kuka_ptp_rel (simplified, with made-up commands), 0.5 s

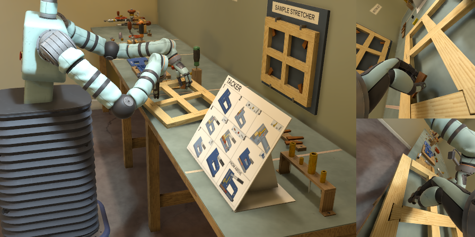R joints 46 27 -31 102 88 -95 7, 478 -34 60, 0 0 -100, 26 96 0, 0, tips 13 47 100, 17 35 103, 5 42 105. L joints 62 27 -34 68 78 -74 -10, 648 86 58, 16 9 -98, -49 87 0, 14, tips 17 -27 104, 18 -56 106, 4 -50 104. Torso joints 212. Base. Camera 36 -1810 693, 27 89 -37, 96 -29 0

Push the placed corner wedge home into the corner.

R: PTP_REL {A1 0.06, A2 0.06, A3 0.01, A4 0.07, A5 0.09, A6 -0.06, A7 0.10}
R: SET_thumb({thumb_x -6.1, thumb_y -24.5, thumb_z 13.9})
R: SET_index({index_x 3.1, index_y 17.2, index_z 7.1})
R: SET_middle({middle_x -2.5, middle_y 8.9, middle_z 6.7})
L: PTP_REL {A1 0.06, A2 0.07, A3 0.01, A4 0.15, A5 0.08, A6 -0.17, A7 0.18}
L: GRIP(0.1)
L: SET_thumb({thumb_x -0.3, thumb_y 8.1, thumb_z 3.1})
L: SET_index({index_x -0.1, index_y -5.8, index_z 1.4})
L: SET_middle({middle_x 0.0, middle_y -2.1, middle_z 1.3})
